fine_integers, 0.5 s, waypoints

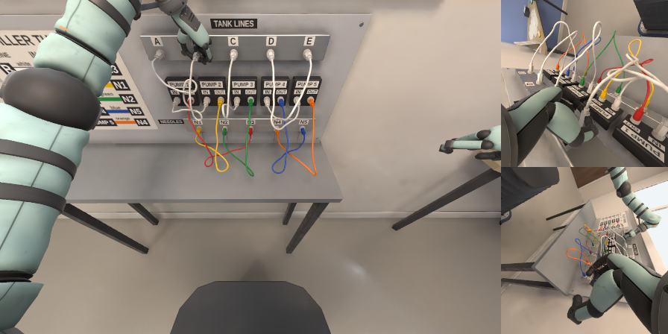R 361 -405 1133, 46 -12 -88, 26 97 1, 26, tips 13 13 91, 13 66 91, 5 37 62. L 647 144 1205, 47 30 -83, 7 92 38, 2, tips 18 -29 89, 16 -49 91, 5 -38 53. Base. Head 0 43. Camera 135 -2 1365, 64 0 -77, 0 -100 0
36071,-40541,113269,3487,26283,-772,2559,1311,1307,9072,1325,6565,9149,527,3687,6192,64718,14409,120510,2237,26165,4890,154,1807,-2923,8897,1588,-4873,9124,538,-3801,5281,0,0,0,2,7494

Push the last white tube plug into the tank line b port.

36300,-40499,113215,3484,26300,-794,2562,1355,1236,9147,1328,6569,9145,527,3694,6182,65571,14552,120363,2184,26194,4914,0,1717,-4627,7994,1888,-3074,7924,538,-3752,5348,17,5,-2,3,7492
